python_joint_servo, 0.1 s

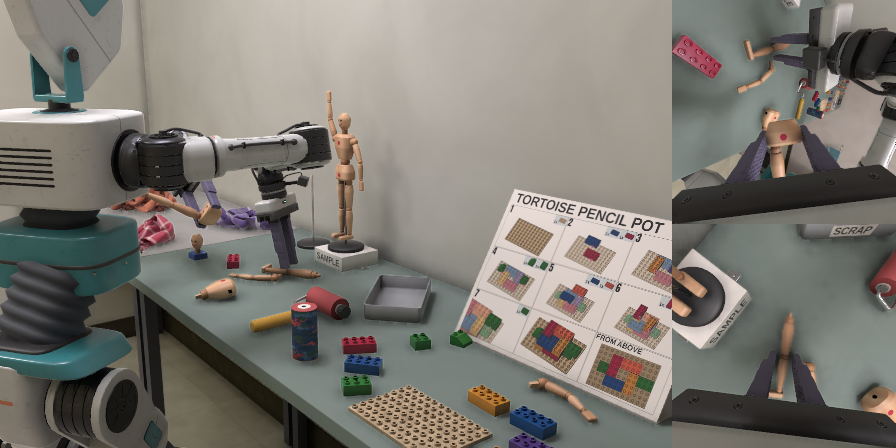R joints 91 42 -105 88 -96 86 144, 502 -293 37, -3 -20 -98, -99 12 0, 30. L joints 69 2 -57 56 -70 96 -146, 426 -114 168, -56 -61 -56, -6 -65 76, 59. Torso joints 297. Base. Camera -1119 -974 576, 92 31 -24, 32 -95 -1
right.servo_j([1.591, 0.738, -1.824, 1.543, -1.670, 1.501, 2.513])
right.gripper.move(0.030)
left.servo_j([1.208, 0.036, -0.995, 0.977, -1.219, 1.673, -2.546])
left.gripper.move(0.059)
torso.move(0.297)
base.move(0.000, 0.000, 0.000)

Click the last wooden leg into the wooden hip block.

right.servo_j([1.580, 0.739, -1.849, 1.542, -1.680, 1.464, 2.518])
left.servo_j([1.208, 0.036, -0.995, 0.977, -1.218, 1.674, -2.545])
left.gripper.move(0.049)
